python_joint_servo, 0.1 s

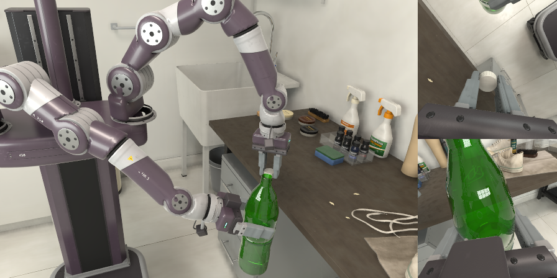R joints -56 79 33 18 -45 -28 34, 405 447 835, 23 92 -32, 97 -24 0, 82. L joints 59 33 18 101 0 25 75, 272 538 880, 3 5 -100, -71 -70 -6, 30. Torso joints 696. Camera 922 102 1368, -83 31 -45, 34 94 3
right.servo_j([-0.972, 1.384, 0.578, 0.309, -0.778, -0.484, 0.600])
right.gripper.move(0.082)
left.servo_j([1.024, 0.578, 0.307, 1.756, 0.005, 0.437, 1.316])
left.gripper.move(0.030)
torso.move(0.696)

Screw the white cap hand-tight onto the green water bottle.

right.servo_j([-0.972, 1.377, 0.585, 0.311, -0.777, -0.485, 0.598])
right.gripper.move(0.073)
left.servo_j([0.929, 0.485, 0.293, 1.816, 0.007, 0.489, 1.704])
left.gripper.move(0.000)
